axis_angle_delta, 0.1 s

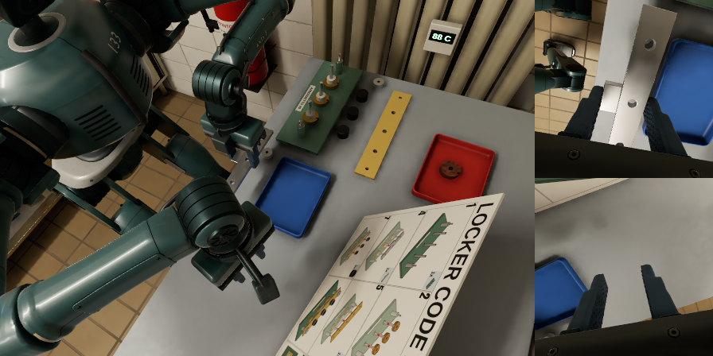R 487 -166 126, 0 1 -100, -25 -97 -1, 38. L 358 34 83, -1 0 -100, 100 -4 -1, 46. Base. Camera 650 -254 655, -33 39 -86, 89 44 -14

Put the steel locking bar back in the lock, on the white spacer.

right position: 0.0 0.0 0.0
left position: 1.4 5.1 2.1; rotation: 0.97 0.01 0.24 0.2; gripper: 3.6
base: 0.0 0.0 0.0
